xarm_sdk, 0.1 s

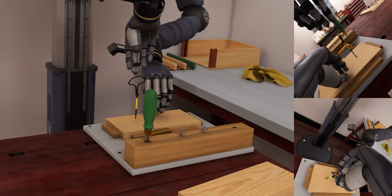R 460 -62 161, 0 1 -100, -94 33 0, 29, tips 15 25 124, 21 68 126, 4 69 126, -13 70 122, -27 71 109. L 431 9 37, 36 -13 -92, -87 32 -38, 2, tips 15 -39 124, 21 -56 125, 4 -56 125, -13 -56 121, -28 -58 109. Base. Camera 1334 -536 391, -82 49 -29, 49 87 7
right.set_servo_cartesian([460.4, -61.7, 160.9, 180.0, 0.7, -109.1])
right.set_gripper_position(257)
right.move_thumb(15.2, 24.8, 124.3)
right.move_index(20.9, 68.5, 125.7)
right.move_middle(4.3, 69.0, 125.6)
right.move_ring(-12.9, 69.9, 121.8)
right.move_little(-27.5, 71.4, 109.0)
left.set_servo_cartesian([431.2, 8.6, 37.4, -157.6, 0.1, -110.0])
left.set_gripper_position(15)
left.move_thumb(14.9, -39.0, 123.8)
left.move_index(21.4, -55.8, 125.0)
left.move_middle(3.9, -55.5, 125.4)
left.move_ring(-12.8, -56.0, 121.4)
left.move_little(-27.6, -58.3, 109.0)
base.move(0.0, 0.0, 0.0)

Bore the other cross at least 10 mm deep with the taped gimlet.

right.set_servo_cartesian([464.8, -62.7, 160.8, 180.1, 0.0, -93.4])
right.set_gripper_position(253)
right.move_thumb(15.3, 24.7, 124.3)
right.move_index(20.8, 69.0, 125.6)
right.move_middle(4.3, 69.2, 125.7)
right.move_little(-27.2, 71.7, 108.8)
left.set_servo_cartesian([430.1, 10.3, 29.8, -158.2, 0.2, -110.0])
left.set_gripper_position(141)
left.move_thumb(14.1, -24.8, 127.5)
left.move_index(21.0, -55.7, 125.0)
left.move_middle(4.0, -55.7, 124.7)
